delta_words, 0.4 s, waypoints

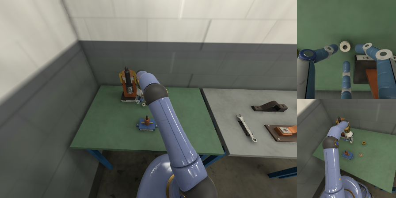R -43 673 602, 1 100 -1, -84 1 54, 41, tips 0 -28 147, 25 14 146, -25 14 146. Base. Camera 724, 0 73 68, 100 0 0

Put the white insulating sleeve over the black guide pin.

R right 3 down 15 near 2 tipaway 0 open 1t500500500i500499500m500500500 B500500500
